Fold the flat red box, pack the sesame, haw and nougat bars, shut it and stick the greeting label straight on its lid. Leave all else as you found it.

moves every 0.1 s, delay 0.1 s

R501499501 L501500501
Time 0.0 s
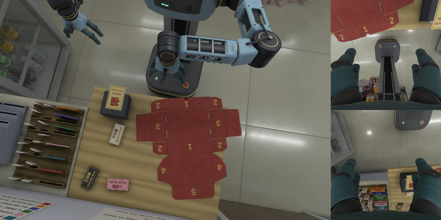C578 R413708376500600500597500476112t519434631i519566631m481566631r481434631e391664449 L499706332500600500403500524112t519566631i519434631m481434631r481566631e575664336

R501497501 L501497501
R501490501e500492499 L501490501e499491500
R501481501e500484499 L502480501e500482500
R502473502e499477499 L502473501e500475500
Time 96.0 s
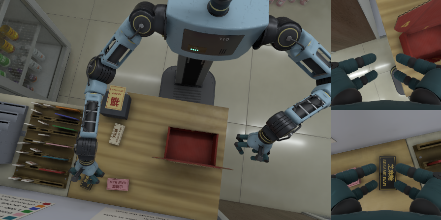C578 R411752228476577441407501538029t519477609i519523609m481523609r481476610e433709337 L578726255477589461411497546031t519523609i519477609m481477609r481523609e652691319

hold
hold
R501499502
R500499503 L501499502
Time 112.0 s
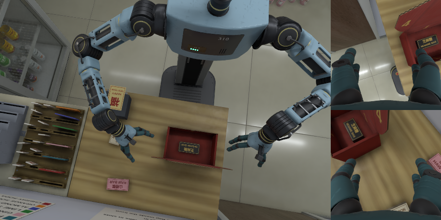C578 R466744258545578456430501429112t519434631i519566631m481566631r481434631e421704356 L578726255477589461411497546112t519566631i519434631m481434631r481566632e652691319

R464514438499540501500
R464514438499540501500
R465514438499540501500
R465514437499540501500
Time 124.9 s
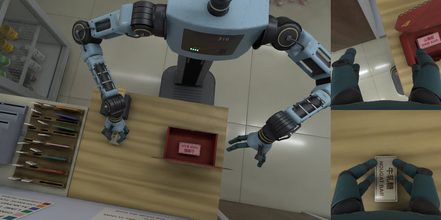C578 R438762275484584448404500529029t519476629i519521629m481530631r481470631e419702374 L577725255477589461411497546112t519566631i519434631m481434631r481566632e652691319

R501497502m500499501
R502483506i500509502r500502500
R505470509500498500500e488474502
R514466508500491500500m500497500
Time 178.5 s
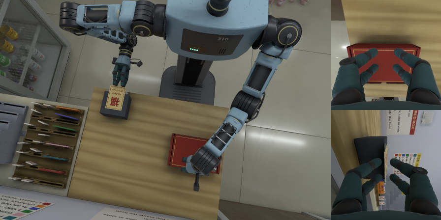C578 R442749336483506402499400494015t519484631i519516631m481516631r481484631e413681378 L527731239498599487401500516030t519523631i519477631m481476631r481523631e575707301

R499500490
hold
R500499499
hold
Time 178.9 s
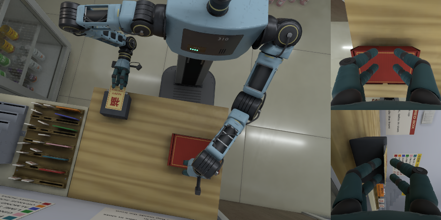C578 R442749332483505402499400495015t519484631i519516631m481516631r481484631e412681377 L527730238498599486401500516030t519523631i519477631m481476631r481523631e575705299

hold
Rt500505500i500496500m500495500r500504500
hold
Rt500505500i500495500m500495500
Rt500506500i500495500m500495500r500504500
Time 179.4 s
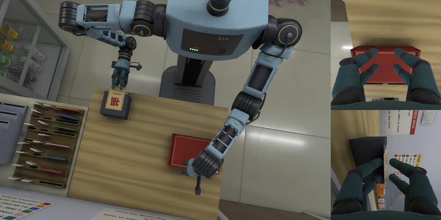C578 R442749332483505402499400495008t519488631i519513631m481512631r481487631e412681377 L527730238498599486401500516030t519523631i519477631m481476631r481523631e575705299

Rt500505500i500495500m500495500r500504500
Rt500506500i500495500m500495500r500504500
Ri500495500m500495500r500504500
Ri500500501r500504501
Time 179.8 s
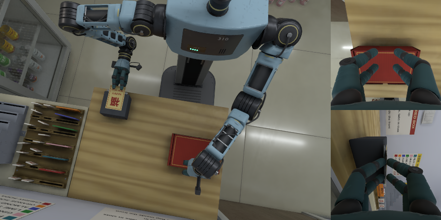C578 R442749332483506402499400495000t519493631i519509631m481508631r481490631e412681377 L527730238498599486401500516030t519523631i519477631m481476631r481523631e575705299

Ri500500499m500500499r500504500
Rt499506497i500493497m500493497r500504498
Rt499512493i500482490m500482490r500514492
Rt500518490i500472484m500472483r500522486
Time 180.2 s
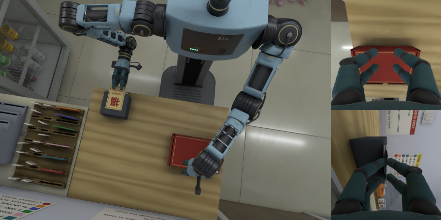C578 R442749332483506402499400495000t519494632i519509631m481508632r481493631e412681377 L527730238498599486401500516030t519523631i519477631m481476631r481523631e575705299

Rt500519489i500471482m500471481r500525484
hold
R502496503i500473483m500473482
R502490506
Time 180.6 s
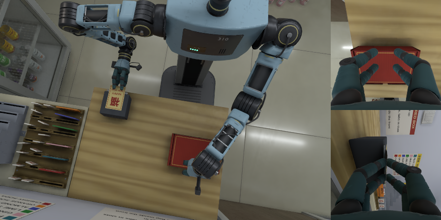C578 R442749332483505402499400495000t519496631i519506631m481505631r481495630e412681377 L527730238498599486401500516030t519523631i519477631m481476631r481523631e575705299

R503483511m500473483
R504477516501500500500
R505474518502500500500
R507473519503500500500
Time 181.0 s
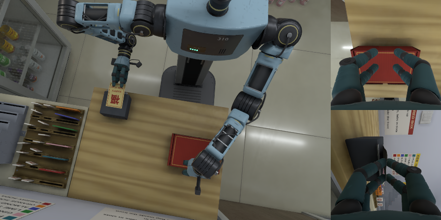C578 R442744335483506402499400494000t519496631i519506631m481505631r481495630e412677378 L527730238498599486401500516030t519523631i519477631m481476631r481523631e575705299

R514476511503500500500
R524482497503500500500
R535490480502500500500
R543496466
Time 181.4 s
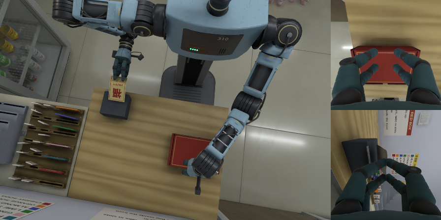C578 R446736339483511402498401490000t519496631i519506631m481505631r481494630e412670379 L527730238498599486401500516030t519523631i519477631m481476631r481523631e575705299

R548499457501499500500
R550500454
R551500454502499499500e508548483
R552500454e513554478
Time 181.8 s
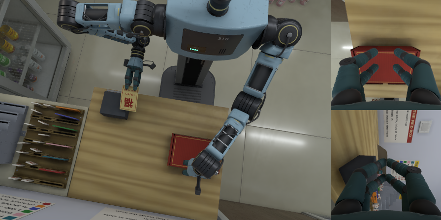C578 R461736325483512402498401488000t519496631i519506631m481505631r481494630e412681377 L527730238498599486401500516030t519523631i519477631m481476631r481523631e575705299

R553500455e518556473
R554500456502499500500e524557471
R555500457e531556468
R556499458e536553466
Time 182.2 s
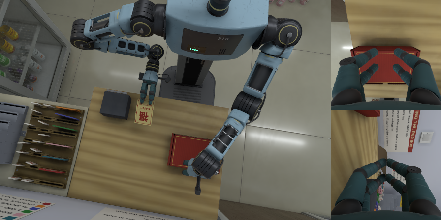C578 R481736308483514403498401486000t519496631i519506631m481505631r481494630e421705366 L527730238498599486401500516030t519523631i519477631m481476631r481523631e575705299

R557499459e542549465
R556498459501499500500e546543464
R556499459e549537464
R556498459502499499500e551530465
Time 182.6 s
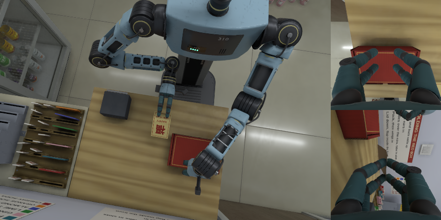C578 R497736295483515403498401486000t519496631i519506631m481505631r481494630e432718357 L527730238498599486401500516030t519523631i519477631m481476631r481523631e575705299

R556499459e553525466
R557499459e555519468
R556499459501499500500e556513469
R556498459e556508471
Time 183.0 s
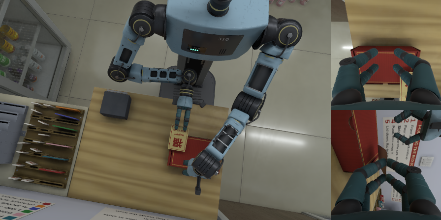C578 R518736279483516403497401484000t519496631i519506631m481505631r481494630e455729343 L527730238498599486401500516030t519523631i519477631m481476631r481523631e575705299

R546498466502499500500e546503477
R529499480
hold
hold
